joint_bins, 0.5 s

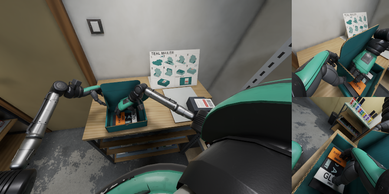R joints 23 29 -31 93 61 -71 -46, 448 -104 868, 0 -1 -100, 30 95 -1, 71, tips 15 3 125, 21 90 126, 4 90 125, -12 90 122, -27 91 109. L joints 44 10 -32 66 71 -72 -7, 527 -31 972, -41 -45 -79, -75 66 1, 44, tips 12 -17 124, 21 -76 126, 4 -76 125, -13 -77 121, -28 -79 109. Torso joints 360. Base. Head -29 46. Camera 82 -38 1418, 59 -33 -73, -48 -88 1

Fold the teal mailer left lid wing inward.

128 128 128 128 128 128 128 184 128 128 128 128 128 128 128 128 128 128 128 128 128 128 128 136 119 127 112 130 128 119 88 128 130 128 128 134 128 128 134 128 128 134 128 128 132 128 128 128 128 128 128 128
